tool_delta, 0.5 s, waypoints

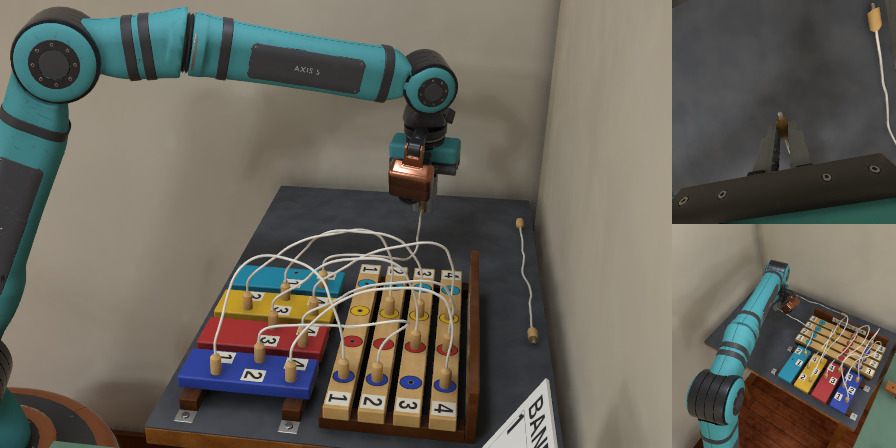R 149 565 1257, 4 99 12, 96 0 -29, 13. Base. Camera 642, 0 43 90, 100 0 0

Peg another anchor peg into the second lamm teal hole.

R433500437500455494487 B500500500
